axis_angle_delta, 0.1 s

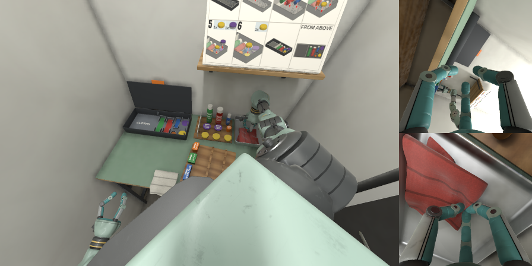R 296 -688 819, -7 9 -99, 60 -79 -11, 0, tips 0 -10 144, 6 5 143, -4 4 142. L 439 110 861, 66 -75 0, 66 58 49, 33, tips 0 25 147, 21 -12 147, -22 -12 147. Base. Head -42 52. Camera 80 -53 1538, 46 -41 -79, -67 -74 0

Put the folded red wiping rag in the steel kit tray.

right position: 0.0 0.1 0.0; rotation: -0.51 -0.79 -0.35 0.2; gripper: 2.0; thumb: 0.0 2.2 -1.4; index: -2.5 -1.5 -2.1; middle: 2.2 -1.5 -2.0
left rotation: -0.99 -0.14 0.02 0.1; gripper: 3.3; thumb: 0.0 0.0 0.0; index: 0.0 0.0 0.0; middle: 0.0 0.0 0.0
base: 0.0 0.0 0.0
